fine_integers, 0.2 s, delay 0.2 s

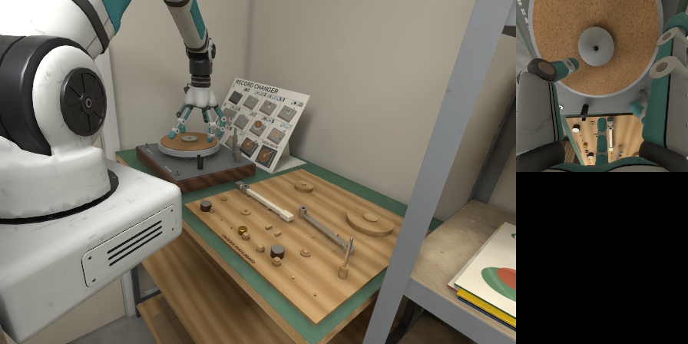R 647 265 135, 0 0 -100, 21 -98 0, 106, tips 0 -65 147, 110 -36 132, 34 48 147, -34 48 147, -112 -37 129. Base. Camera -91 -349 436, 81 43 -41, 50 -86 8
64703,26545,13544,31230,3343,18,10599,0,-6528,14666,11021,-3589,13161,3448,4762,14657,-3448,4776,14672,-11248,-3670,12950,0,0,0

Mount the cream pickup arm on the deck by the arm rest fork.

63657,22761,13704,30904,5624,22,7429,0,-5214,14666,11303,-3668,12870,2336,3197,14662,-2343,3244,14677,-11309,-3698,12913,1,-2,0
